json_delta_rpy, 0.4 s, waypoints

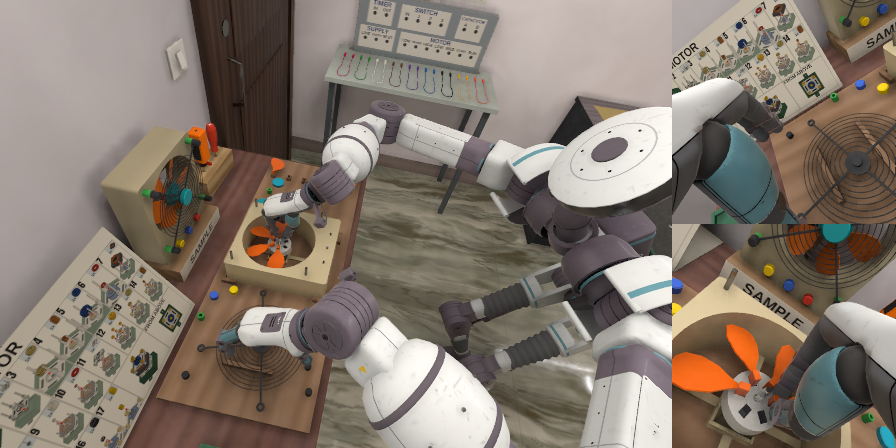R 816 -213 911, 3 -7 -100, 93 -37 5, 0, tips 21 45 153, 25 68 156, 9 55 78. L 863 164 1018, 0 0 -100, -94 34 0, 119, tips 22 14 152, 30 -130 154, 6 -130 154. Base. Camera 860 443 1697, -20 -64 -74, -98 17 11

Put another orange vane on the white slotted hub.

{"right": {"position": {"x": 6.3, "y": 0.9, "z": 0.0}, "rotation": {"roll": -0.2, "pitch": 0.1, "yaw": 13.1}, "thumb": {"thumb_x": 1.2, "thumb_y": 8.7, "thumb_z": -2.9}, "index": {"index_x": 1.4, "index_y": -11.4, "index_z": -3.7}, "middle": {"middle_x": 0.0, "middle_y": 0.0, "middle_z": -0.1}}, "left": {"position": {"x": 0.2, "y": 0.8, "z": -0.7}, "rotation": {"roll": 0.0, "pitch": -0.1, "yaw": 0.8}}, "base": {"forward": -0.6, "left": 0.0, "turn_left": 0.0}}
